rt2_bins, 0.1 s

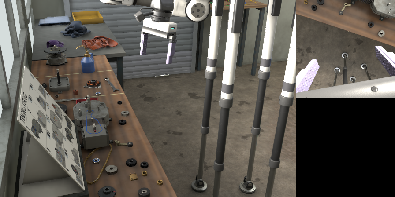R 428 355 307, 11 7 -99, 70 -71 3, 110. Base. Camera 491 1485 690, -3 -90 -43, -100 3 0

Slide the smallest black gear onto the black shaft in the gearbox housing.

0 140 117 133 130 126 125 93 128 128 128
